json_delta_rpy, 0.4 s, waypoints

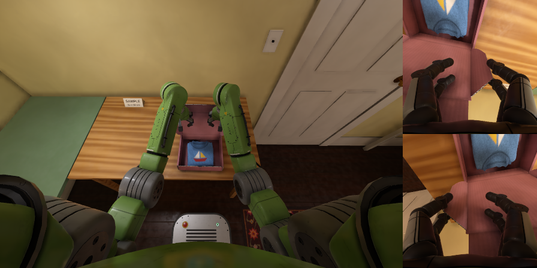R 561 -97 228, 26 -4 -97, 17 99 0, 60, tips 19 -39 147, 18 37 147, -18 38 146, -18 -38 147. L 561 104 229, 25 4 -97, -16 99 0, 60, tips 18 38 147, 18 -38 147, -18 -38 147, -18 39 147. Base. Head 0 57. Camera 103 0 838, 54 0 -84, 0 -100 0

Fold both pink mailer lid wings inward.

{"right": {"position": {"x": 3.7, "y": 3.5, "z": 0.5}, "rotation": {"roll": 0.0, "pitch": 0.1, "yaw": -2.9}, "thumb": {"thumb_x": 0.0, "thumb_y": 0.3, "thumb_z": 0.5}, "index": {"index_x": 0.0, "index_y": 0.4, "index_z": 0.0}, "middle": {"middle_x": 0.0, "middle_y": 0.1, "middle_z": -0.2}, "ring": {"ring_x": 0.0, "ring_y": -0.2, "ring_z": -0.5}}, "left": {"position": {"x": 3.3, "y": -3.4, "z": -0.3}, "rotation": {"roll": 0.0, "pitch": 0.1, "yaw": 3.3}, "thumb": {"thumb_x": 0.0, "thumb_y": 0.2, "thumb_z": 0.0}, "index": {"index_x": 0.0, "index_y": 0.6, "index_z": 0.0}, "middle": {"middle_x": 0.0, "middle_y": 0.5, "middle_z": 0.5}, "ring": {"ring_x": 0.0, "ring_y": -2.1, "ring_z": 0.0}}, "base": {"forward": -0.2, "left": 0.0, "turn_left": 0.0}, "head": {"pan": 0.1, "tilt": 0.0}}
